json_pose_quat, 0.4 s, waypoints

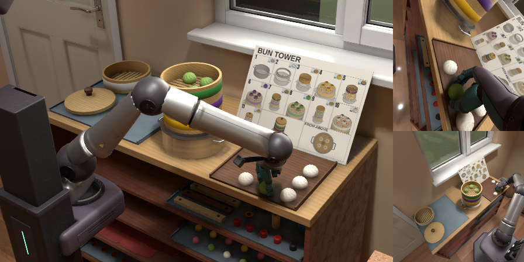R 380 -445 25, 6 -6 -100, 71 71 0, 40, tips 15 18 124, 24 73 125, 7 73 125, -10 40 65, -21 39 58. Base. Camera -808 -1115 1045, 68 52 -52, 59 -81 -5
{"arm": {"position": [0.380, -0.445, 0.025], "rotation": [0.040, 0.383, 0.923, -0.018], "gripper": 0.040, "thumb": [0.015, 0.018, 0.124], "index": [0.024, 0.073, 0.125], "middle": [0.007, 0.073, 0.125], "ring": [-0.010, 0.040, 0.065], "little": [-0.021, 0.039, 0.058]}, "base": [0.000, 0.000, 0.000]}

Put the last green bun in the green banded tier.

{"arm": {"position": [0.382, -0.440, 0.048], "gripper": 0.023, "thumb": [0.015, 0.024, 0.124], "index": [0.024, 0.069, 0.125], "middle": [0.006, 0.069, 0.125], "ring": [-0.010, 0.040, 0.061], "little": [-0.021, 0.039, 0.055]}}
